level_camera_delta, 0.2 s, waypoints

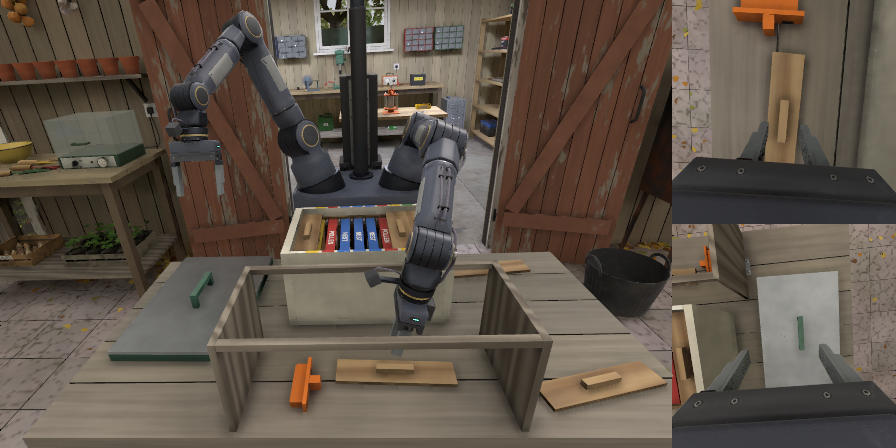R -355 297 858, -1 97 -26, -100 0 4, 92. L 97 545 574, -24 97 2, 8 0 100, 40. Base. Camera 639, -2 43 90, 100 5 0

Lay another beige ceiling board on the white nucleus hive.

R500500500 L500501500 B500500500
